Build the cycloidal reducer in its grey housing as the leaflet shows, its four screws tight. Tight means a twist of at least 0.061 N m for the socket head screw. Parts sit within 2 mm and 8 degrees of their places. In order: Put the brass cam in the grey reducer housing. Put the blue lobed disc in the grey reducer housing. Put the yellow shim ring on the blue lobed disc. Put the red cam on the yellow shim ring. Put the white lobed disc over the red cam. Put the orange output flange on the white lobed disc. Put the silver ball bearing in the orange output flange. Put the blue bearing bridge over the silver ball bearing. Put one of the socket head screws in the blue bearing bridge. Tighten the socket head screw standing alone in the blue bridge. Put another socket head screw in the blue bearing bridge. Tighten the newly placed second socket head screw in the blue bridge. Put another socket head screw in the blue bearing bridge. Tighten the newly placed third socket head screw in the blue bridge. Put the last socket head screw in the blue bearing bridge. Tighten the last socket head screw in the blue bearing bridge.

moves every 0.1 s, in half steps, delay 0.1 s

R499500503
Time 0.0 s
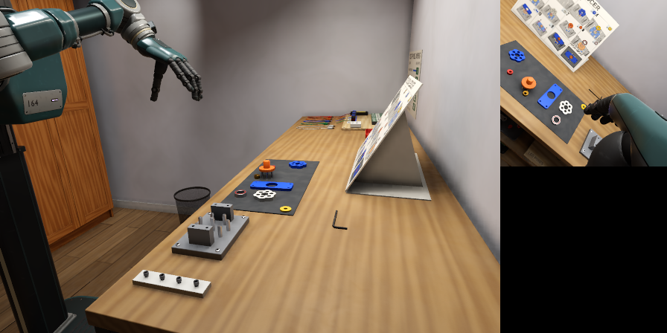C517 R452514452500600499598500481096t515488623i521606624m504606625r487607622l472604602e397487383

R499494503
R497478504e499482498
R497462504e499464498
R497452504e499454498
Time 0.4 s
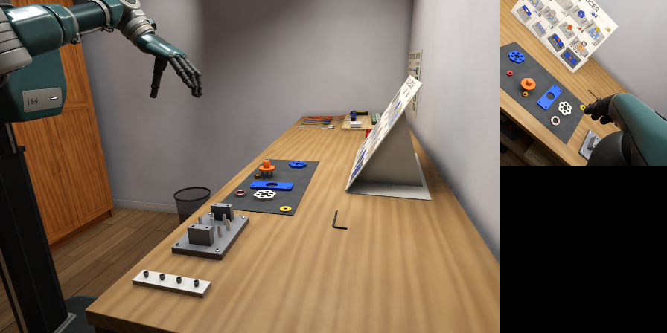C517 R452511452500600500598500481096t515488623i521606624m504606625r487607622l472604602e397485383

R496454502e499456498
R498460501e499460498
R499476503e500476500
R499492503e500494500
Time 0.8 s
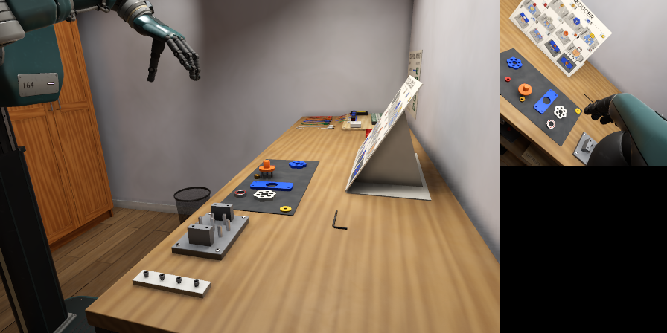C517 R452501452500600499598500481096t515488623i521606624m504606625r487607622l472604602e397475383

hold
hold
hold
hold
B501502499
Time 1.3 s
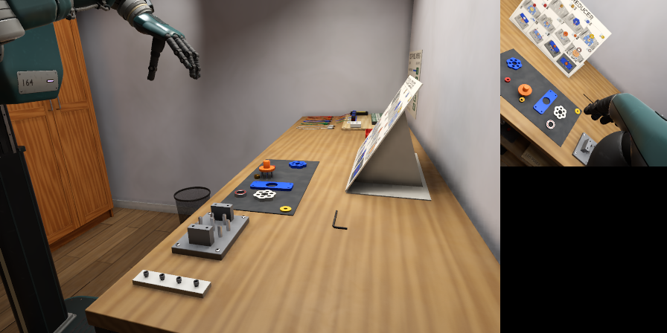C517 R452501452500600499598500481096t515488623i521606624m504606625r487607622l472604602e397474383

B505508497
B511518494
B518528491
B523537488
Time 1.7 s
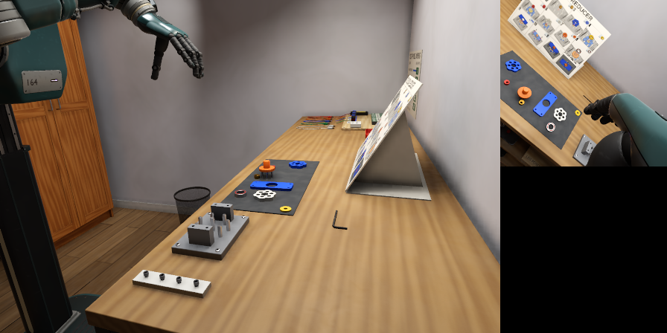C517 R456501454500600500598500479096t515488623i521606624m504606625r487607622l472604602e399474385

B528544486
B531550483
B534553482
B535555481
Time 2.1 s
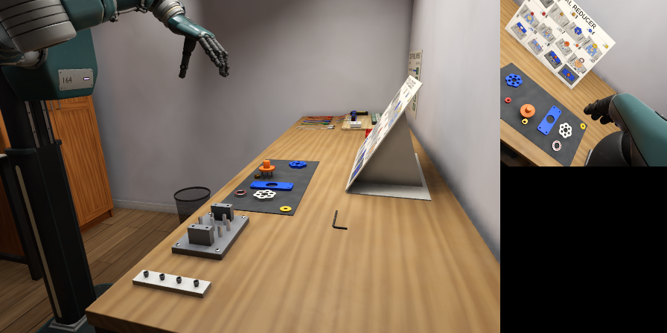C517 R471501466500600499597500475096t515488623i521606624m504606625r487607622l472604602e411474398

B535555482
B534553482
B531549483
B528545485
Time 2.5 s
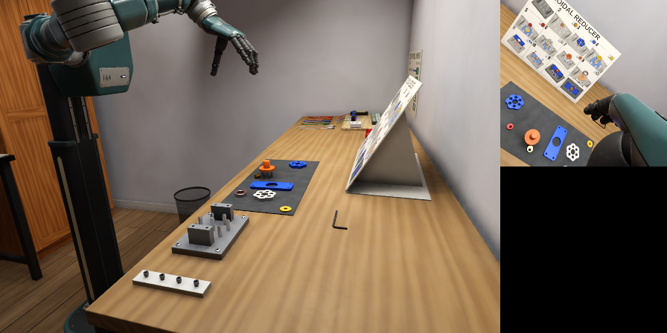C517 R490501478500600499595500470096t515488623i521606624m504606625r487607622l472604602e425474413

B524538487
B519530490
B513521493
B506511496
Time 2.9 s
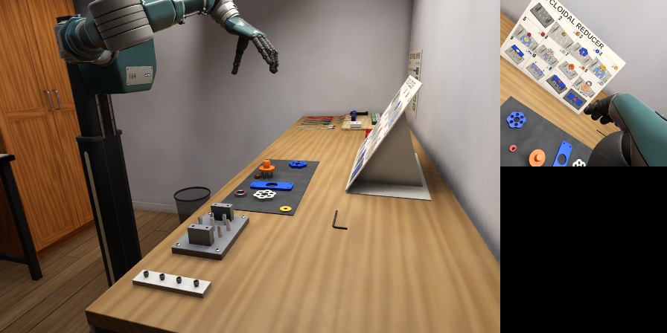C517 R502501485499600499594500466096t515488623i521606624m504606625r487607622l472604602e436474424

hold
hold
hold
hold
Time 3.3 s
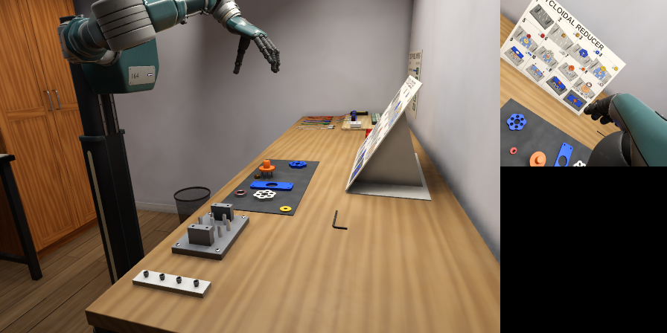C517 R502501485500600500594500466096t515488623i521606624m504606625r487607622l472604602e438474425

hold
hold
hold
hold
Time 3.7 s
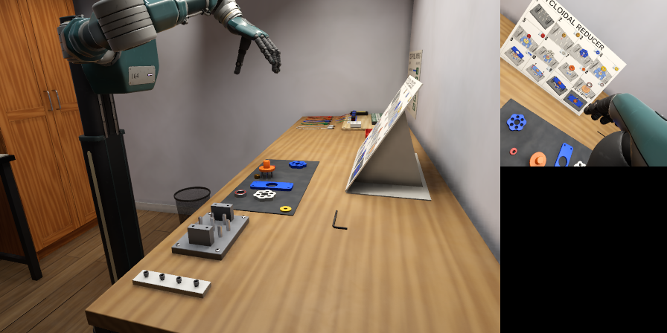C517 R503501486500600499594500466096t515488623i521606624m504606625r487607622l472604602e438474426

hold
Ri499500500m500493500r500499500
Ri497500500m500467494r500480501l501492504
Ri495500500m501445473r501448487l503463506
Rm502451457r502439457l507440486
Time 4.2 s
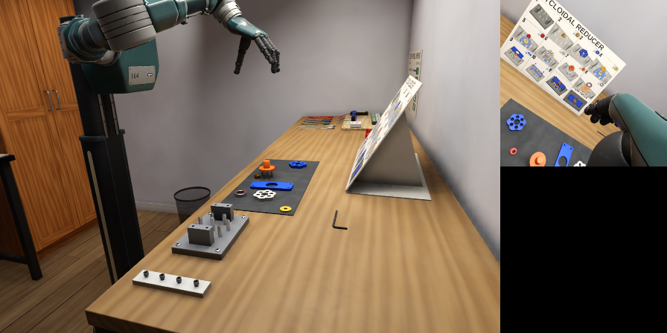C517 R503501485500600500594500466096t515488623i520606624m504592625r487600622l472602603e438474426

Ri497500500m501475462r502461448l506449460
Rr502489463l506477456
Rm501498493r501499489l501497473
Rm501500495r500500498l500500492
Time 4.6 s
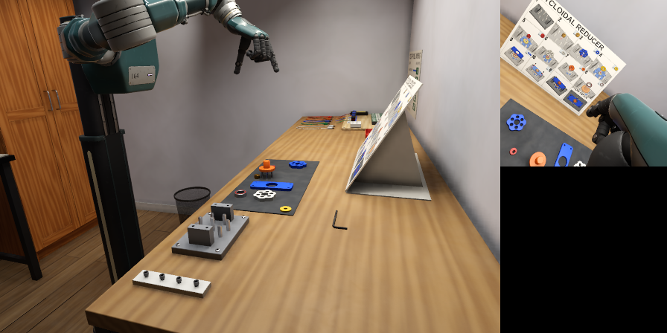C517 R503501485500600500594500466072t515488623i515605624m506544579r490540571l479538571e438474426

Rr500500498l500500498
R498502505503500501500m500500498r500501497l500500498
R498506510507500501500r500500498
R497510517515502504500r500500499
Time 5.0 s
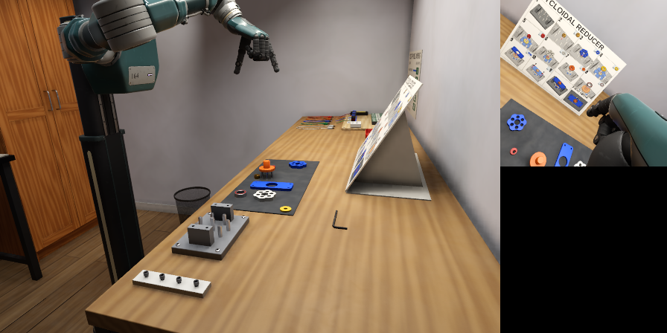C517 R503501486499600500594501466072t515488623i515605624m507544575r490540567l479539561e438474425

R497514526523504506500e497512495
R497518533531504509500e492510493
R496520540539506512500e493520495
R495520547547510514500e493530495
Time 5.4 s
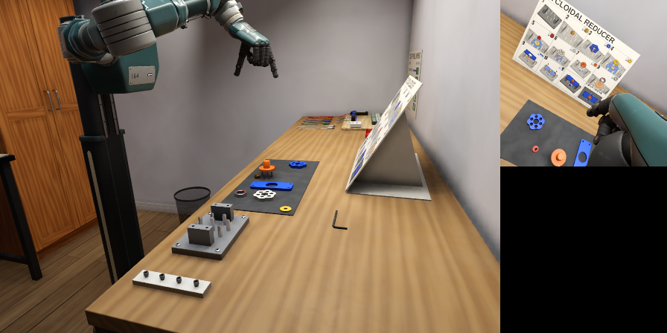C517 R503505491495598517593511465072t515488623i515605624m506543575r490540566l479539560e437477425

R493516553556514517500e490532494
R493508557564518519500e483532488
R496496558573522524500e481536489
R499486556580528529500e479544490
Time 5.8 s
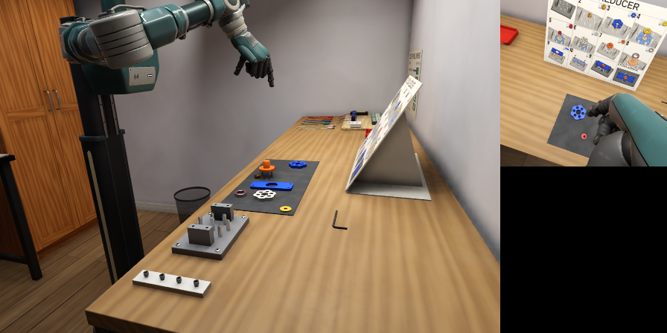C517 R501508503487582555586537465072t515488623i515605624m506543575r490540566l479539560e435483423

R506474548585534536500e478546491
R516460537590538542500e476548492
R529448521597542545500e470548490
R535438512600542548500e472548494
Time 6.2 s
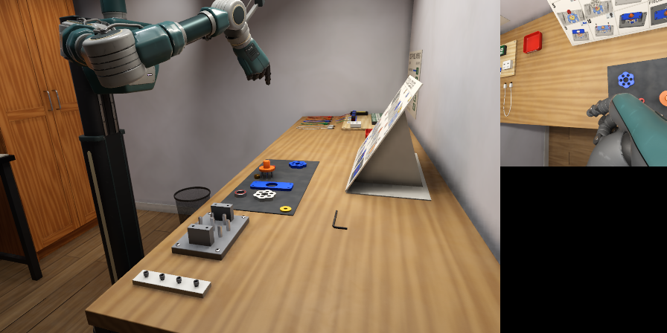C517 R503500515491530595564575482072t515488623i515605624m506543575r490540566l479539560e431492422

R533430512598536543500e481550503
R524424526591526535500e493550513
R520422530588520527500e501550520
R521426519588520527500e500550522
